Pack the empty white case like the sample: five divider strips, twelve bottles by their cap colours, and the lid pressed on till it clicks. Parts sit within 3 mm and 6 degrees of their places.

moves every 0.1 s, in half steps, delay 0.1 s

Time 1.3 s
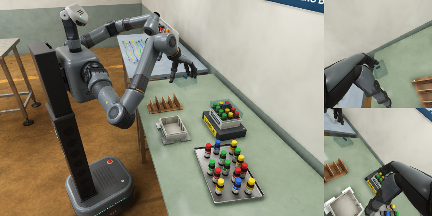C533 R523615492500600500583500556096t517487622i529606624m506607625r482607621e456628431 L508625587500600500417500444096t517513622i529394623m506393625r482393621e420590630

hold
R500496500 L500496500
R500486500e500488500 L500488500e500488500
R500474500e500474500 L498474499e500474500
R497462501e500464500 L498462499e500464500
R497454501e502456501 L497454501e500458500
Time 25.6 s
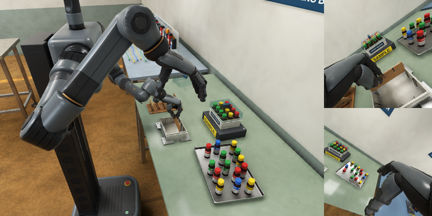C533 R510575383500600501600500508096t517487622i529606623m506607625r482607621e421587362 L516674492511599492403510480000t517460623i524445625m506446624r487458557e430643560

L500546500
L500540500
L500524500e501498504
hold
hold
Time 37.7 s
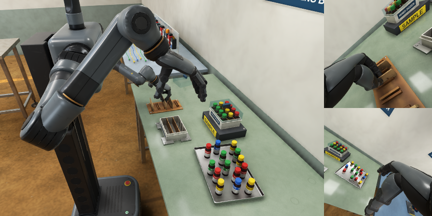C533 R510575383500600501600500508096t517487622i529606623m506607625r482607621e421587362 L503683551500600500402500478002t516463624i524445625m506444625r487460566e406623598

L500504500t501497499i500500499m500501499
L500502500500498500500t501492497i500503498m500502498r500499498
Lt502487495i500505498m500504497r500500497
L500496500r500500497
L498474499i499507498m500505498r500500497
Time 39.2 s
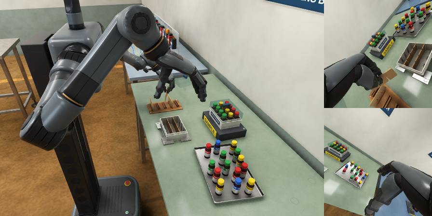C533 R510575383500600501600500508096t517487622i529606623m506607625r482607621e421587362 L507653529501600500403500525000t517461623i524446625m506446624r487458557e422616603

L510478442498536499500
L510498442500536500500
L510516442500536500500
L512524443498536499500
L510528442498536499500
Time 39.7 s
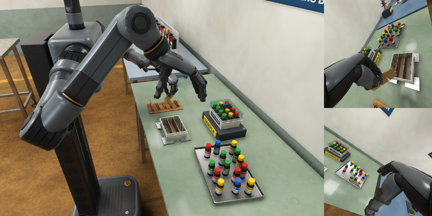C533 R510575383500600501600500508096t517487622i529606623m506607625r482607621e421587362 L510652512501600500419501559000t517461623i524446625m506446624r487458557e437616599

L510528442500536500500
L510530442500536500500
L510530442500536500500
L510528442500536500500
L510528442498536499500
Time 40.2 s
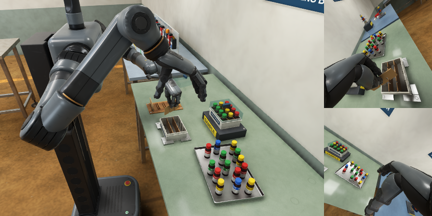C533 R510575383500600501600500508096t517487622i529606623m506607625r482607621e421587362 L512660496501600501444500583000t517461623i524446625m506446624r487458557e449618590

L508528441498536499500
L508528441500536500500
L509526444500534500500
L508522454498528499500
L505516468498520499500
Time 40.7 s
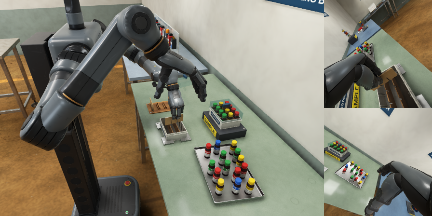C533 R510575383500600501600500508096t517487622i529606623m506607625r482607621e421587362 L514668481501600500473500596000t517461623i524446625m506446624r487458557e461617579

L502508484501510498500
L499502496501504498500
L499498502
hold
hold
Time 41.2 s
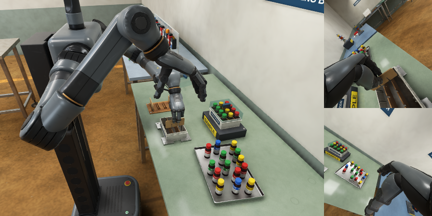C533 R510574383500600501600500508096t517487622i529606623m506607625r482607621e421587362 L515669479501600500478500598000t517461623i524446625m506446624r487458557e463617577

hold
hold
L499504502495500502500
L499508502490500503500
L501512503490500503500
L500514500492500504500
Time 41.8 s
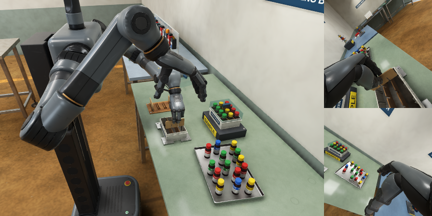C533 R510575383500600501600500508096t517487622i529606623m506607625r482607621e421587362 L515670479499600495478505597000t517461623i524446625m506446624r487458557e461618578

L500518500
L500524500
L500534500
L500542500
L500544500
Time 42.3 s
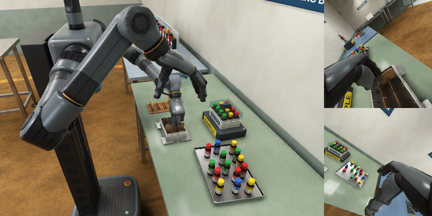C533 R510575383500600501600500508096t517487622i529606623m506607625r482607621e421587362 L515678479498600493478506597000t517461623i524446625m506446624r487458557e460620577

L498538499t501490497i499507497r500499499
L498522499
hold
hold
hold
hold
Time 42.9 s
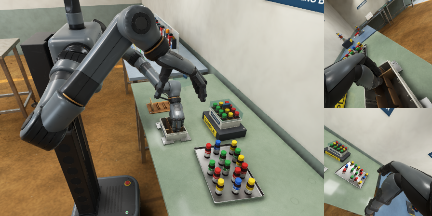C533 R510575383500600501600500508096t517487622i529606623m506607625r482607621e421587362 L515684478498600493478506597000t516462623i524447624m506446624r486457556e459622575

Lt501494498i500503499m500502499
L501502503t500501500i500501500m500501500
Li500499500m500499500
L500502500t500501500i500498500m500498500
Lt500502500i500498500m500497500
L500496500t500503500i500497500m500497500
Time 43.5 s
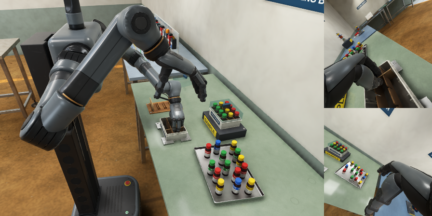C533 R510575383500600501600500508096t517487622i529606623m506607625r482607621e421587362 L515684479499600493478506597002t516464624i524445624m506445624r486457556e459622575

L500476500500502500500t500506500i501492500m500492500r500501504
L499452502500500500500i501491500m500492500r500503506
L498430516500490500500t501503500i501494500m500495500r500503507
L498416531500482500500i500498500m500499500r500501505
L499408544502474501500i500501500r500500504
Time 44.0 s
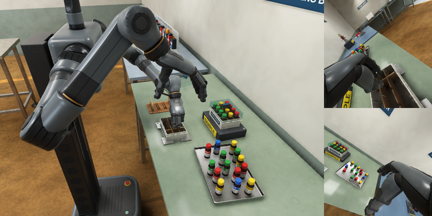C533 R510575382500600501600500508096t517487622i529606623m506607625r482607621e421587362 L515675480499600493475506597016t516469624i525436624m506436624r487460562e459619579

L499406552501470503500
L497418556501466503500r500500502e476474549
L498438561501464503500
L500470561502462501500
L499500563502462501500
